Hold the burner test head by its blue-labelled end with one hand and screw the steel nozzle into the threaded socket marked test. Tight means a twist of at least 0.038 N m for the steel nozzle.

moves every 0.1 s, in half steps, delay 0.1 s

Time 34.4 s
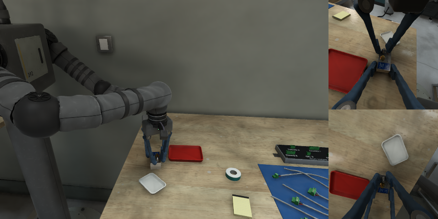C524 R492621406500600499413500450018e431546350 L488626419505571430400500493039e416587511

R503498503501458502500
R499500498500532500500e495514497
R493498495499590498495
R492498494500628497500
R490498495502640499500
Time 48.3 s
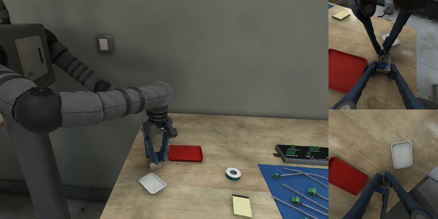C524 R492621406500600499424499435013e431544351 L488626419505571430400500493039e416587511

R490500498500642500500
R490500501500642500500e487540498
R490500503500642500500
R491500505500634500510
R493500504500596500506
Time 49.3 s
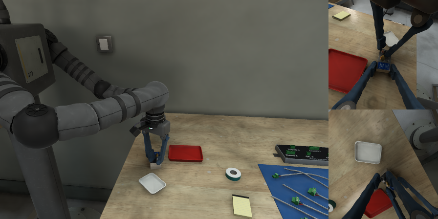C524 R490621406500600499410500544018e428553350 L488626419505571430400500493039e416587511

R510500499501358502500
R511500501500358500500
R510500505500358500500
R508500506500366500491
R507498505500404500500
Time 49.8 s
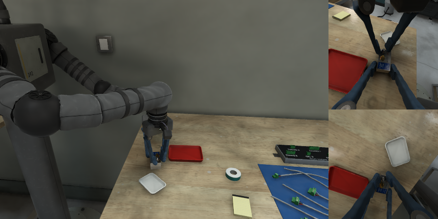C524 R492621406500600500419500441018e431546350 L488626419505571430400500493039e416587511

R503498503500458500500
R499500498500532500500
R495500494500590500500
R492500494500628500496
R490500495500640500500
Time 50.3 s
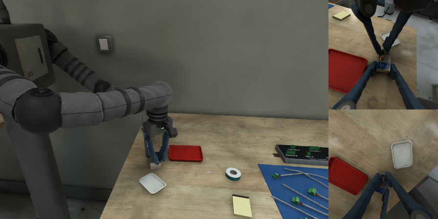C524 R492621406500600500418500443012e431544351 L488626419505571429400500493039e416587511

R490500498500642500500
R489500499500642500500
R489500502500642500500
R490502503500634500510
R493502504500594500506
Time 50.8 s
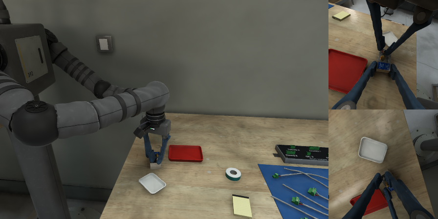C524 R490621406500600500412500547012e428551349 L488626419505571429400500493039e416587511

R497502503500542500500
R502502499500468500500
R506500498501410502500
R510498497500372503500
R511498498500360503500
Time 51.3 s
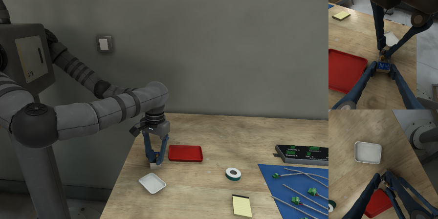C524 R490621406500600500410500544018e428552349 L488626419505571429400500493039e416587511

R511500501500358500500
R510500502500358500500
R510500502500358500500
R510500505500366500492
R507500505500406500500
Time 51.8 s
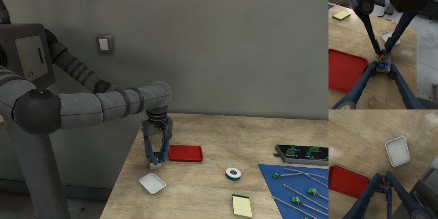C524 R492621406500600499419499441018e431545350 L488626419505571429400500493039e416587511

R503500503500458500500
R497498497500532500500
R493500495500590500500
R490500495502628499496
R490500495502640499500
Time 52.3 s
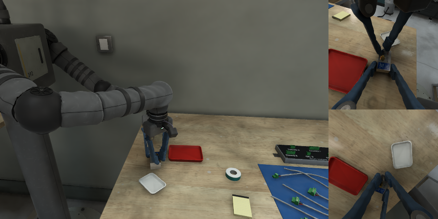C524 R492621406500600499418500443012e431544351 L488626419505571429400500493039e416587512

R490500498500642500500
R489500499500642500500
R490500503500642500500
R490502503500634500506
R493502504500596500500
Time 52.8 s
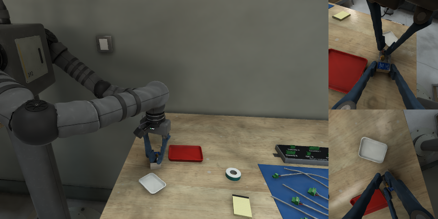C524 R490621406500600499412501547011e429550349 L488626419505571430400500493039e416587512

R497502503500550500500
hold
hold
R500500500501500502500
hold
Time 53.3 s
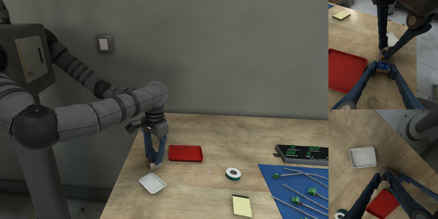C524 R489621406500600499431501572018e428554350 L488626419505571429400500493039e416587511

hold
hold
hold
R503500497500452500500
R507500496500402500500
R509500495500368500500
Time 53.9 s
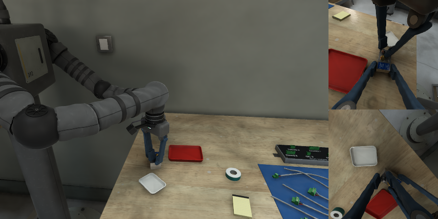C524 R489621406500600500421500561018e428553350 L488626419505571429400500493039e416587511

R511498498500360500500
R511500501500358500500
R511500504500358500500
R510500505500358500500
R510498505500366500492
